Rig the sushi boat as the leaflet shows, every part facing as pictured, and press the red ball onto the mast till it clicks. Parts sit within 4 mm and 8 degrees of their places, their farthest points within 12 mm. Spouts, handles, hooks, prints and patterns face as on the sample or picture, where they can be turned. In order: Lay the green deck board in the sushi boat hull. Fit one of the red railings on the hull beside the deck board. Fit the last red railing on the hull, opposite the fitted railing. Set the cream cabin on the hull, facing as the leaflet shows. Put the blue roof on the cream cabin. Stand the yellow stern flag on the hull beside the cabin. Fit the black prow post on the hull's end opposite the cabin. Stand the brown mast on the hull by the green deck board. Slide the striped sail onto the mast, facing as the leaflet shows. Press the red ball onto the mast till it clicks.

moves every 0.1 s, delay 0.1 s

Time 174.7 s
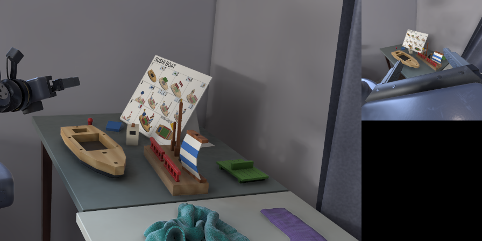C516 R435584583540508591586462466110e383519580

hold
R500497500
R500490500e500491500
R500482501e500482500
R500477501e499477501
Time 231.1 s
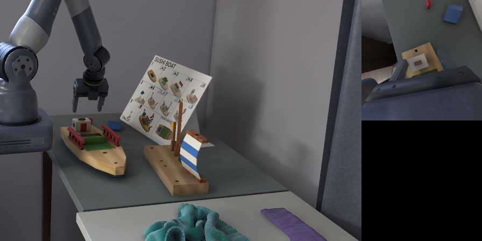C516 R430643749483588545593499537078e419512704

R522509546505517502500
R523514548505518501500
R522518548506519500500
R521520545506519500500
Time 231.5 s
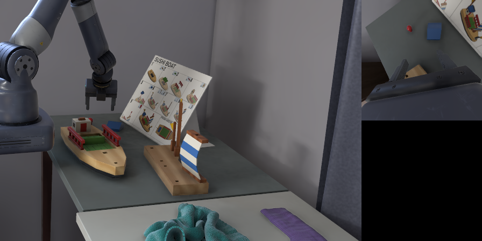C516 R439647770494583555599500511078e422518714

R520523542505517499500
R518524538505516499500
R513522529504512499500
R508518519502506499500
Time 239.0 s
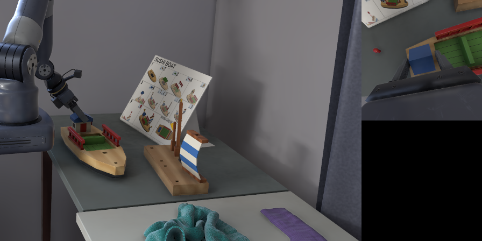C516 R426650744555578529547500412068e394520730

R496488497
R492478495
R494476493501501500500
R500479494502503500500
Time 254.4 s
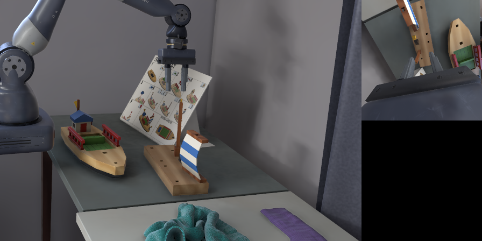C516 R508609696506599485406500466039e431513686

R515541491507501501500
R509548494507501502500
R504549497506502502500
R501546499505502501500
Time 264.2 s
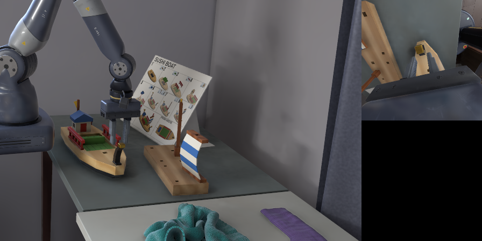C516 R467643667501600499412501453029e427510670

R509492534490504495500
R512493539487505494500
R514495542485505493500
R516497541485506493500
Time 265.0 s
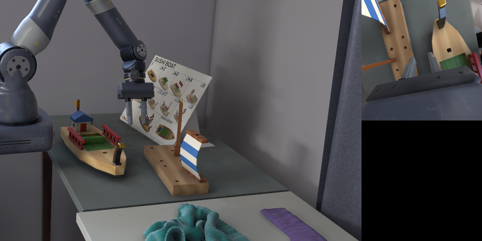C516 R479638699515591461406500465034e428515698

R530501534484506495500
R533503529485505495500
R535505519486505495500
R536507509487504496500
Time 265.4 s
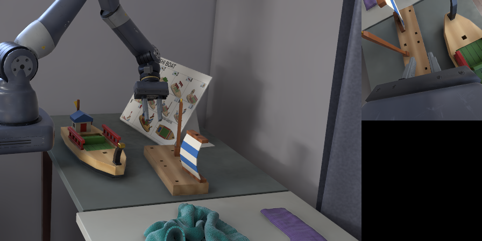C516 R492638715517578439404500474034e438529715

R535509498487504496500
R532510488489503497500
R524512484492502498500
R515511484496501498500
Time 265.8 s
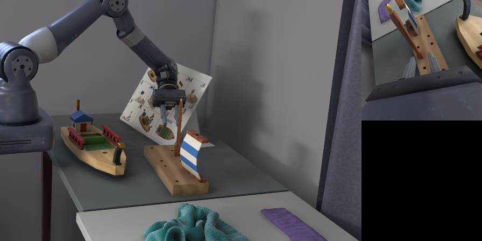C516 R506642715516564425402501480034e448547722

R507507490
R502502496500500500500
hold
hold
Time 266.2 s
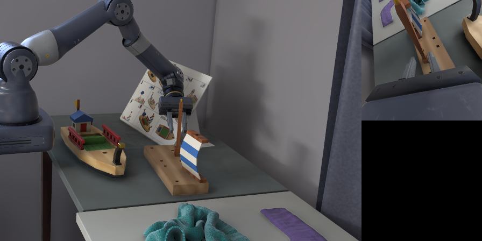C516 R511645711516561422402501481034e452551721

hold
hold
R499499498
hold
R499499499
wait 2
R500505495500502500500
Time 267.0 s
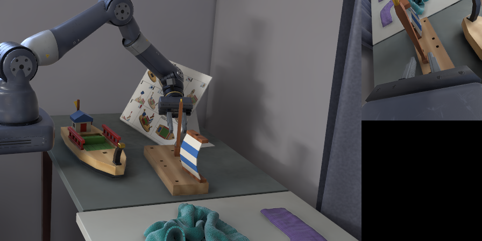C516 R510645711516561422402501481034e452551721

R500512490500503499500
R501515488500503500500
R501514489500502500500
R501513490
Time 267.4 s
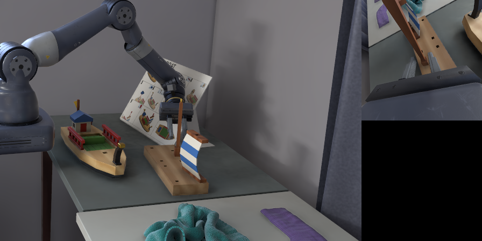C516 R511650707513561421401501485034e454554720

R501511492500500500466
R500506495
R500503497
hold
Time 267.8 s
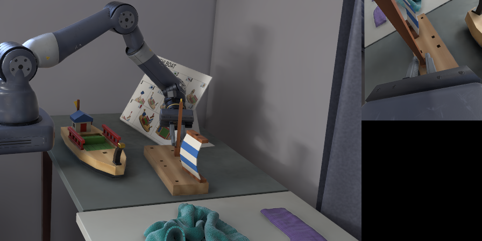C516 R511655704512560421401501485016e456557720

hold
hold
hold
R499490500
R499481499
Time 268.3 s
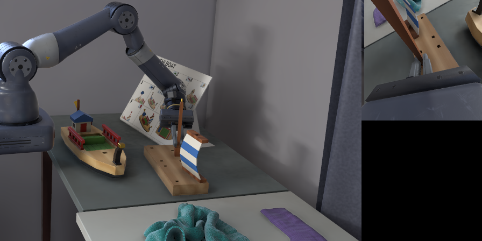C516 R512655704512560421401501485008e456557719

R497476498
R494476498
R484478495500498500500
R474482492500496500500
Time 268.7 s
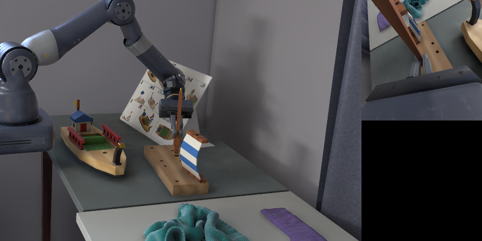C516 R510645704513561421401501485008e453550718

R462484488500494500500
R455486486500492500500
R451488485500491500500
R450491484500492500500
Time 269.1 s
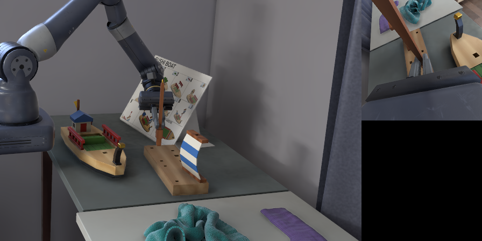C516 R490638698523560424404502472008e440532716

R451494485500492501500
R450496485500492501500
R450498485500492501500
R452500485500492500500
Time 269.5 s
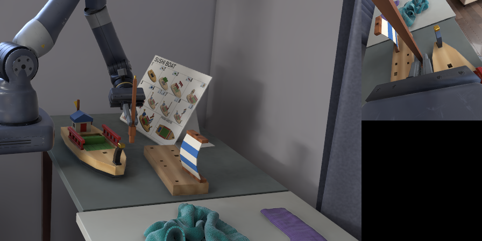C516 R471637693531560427408501462008e431524715

R460504487500494500500
R470508490500496501500
R482512493500498501500
R490514496500499500500
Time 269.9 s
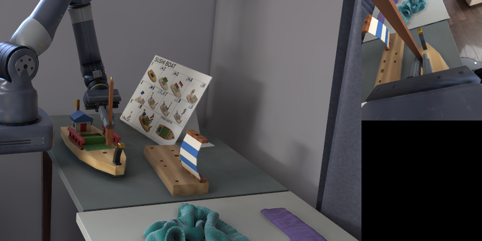C516 R456639689537561430411501454008e423520717

R497510499
hold
R500500499
hold
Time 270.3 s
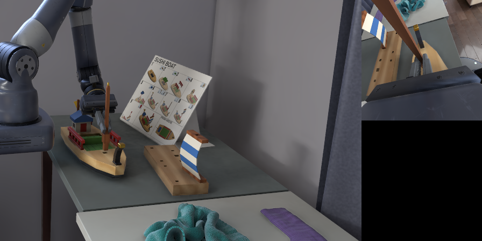C516 R454643688538561430412501453008e425524721

hold
R500502499
R500504499
R500505499
R500505499
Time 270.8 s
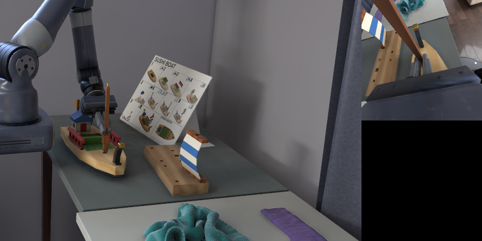C516 R454644688538560430412501453008e425524721

R500506499
R500506499
R500505500
R500505500
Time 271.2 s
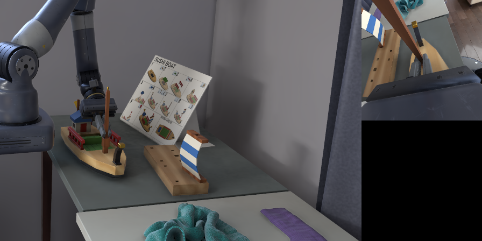C516 R454646688538561430412501453008e427527723

R500506499
R500507499
R500507499
R500506499
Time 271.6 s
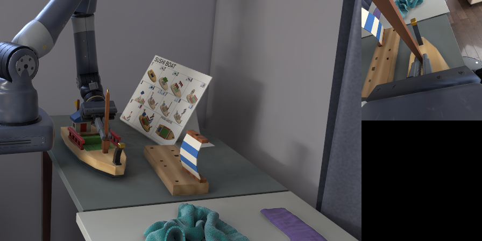C516 R454649688538560430412501453008e428529725

R500507499
R500507499
R500506499
R500505498
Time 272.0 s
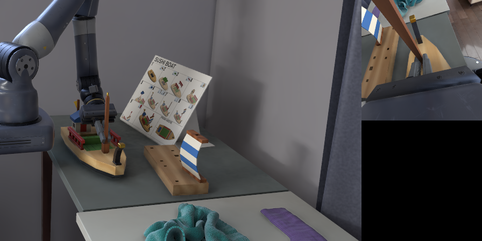C516 R454651688538560430412501453008e429531726

R501505498
R501506498
R501508497
R501510497
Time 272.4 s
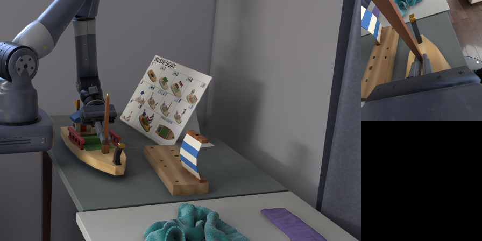C516 R454652688538560430412501453008e430532727

R501500499500500500500
R500500499501500501500
hold
R500500499501500500500
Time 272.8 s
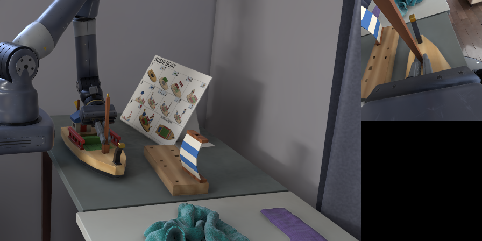C516 R454652688538560430412501453008e430532727

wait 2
R500500499500500500515
hold
R500500499501500500500
hold
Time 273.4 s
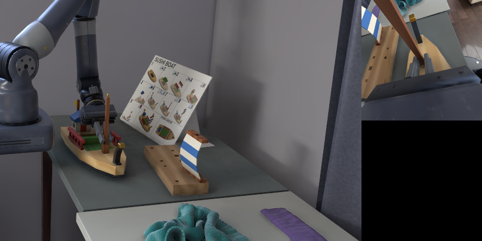C516 R454652688538560430412501453020e430532727

hold
hold
R496489505
R492477512
R489466518
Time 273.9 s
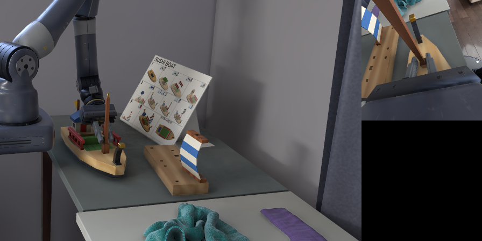C516 R454650689538561430412501453023e428530726

R488462520
R490463518502499500500
R494468513505497499500
R500472511509494499500
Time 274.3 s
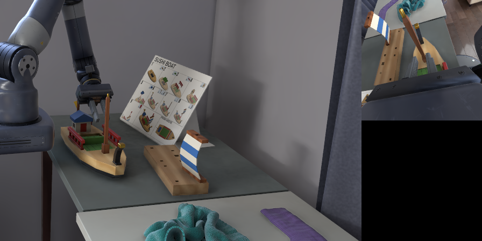C516 R449635698539562432412502452023e414517719

R505474512513491500500
R508476512514488501500
R511479511514486501540
R515480512513486500540
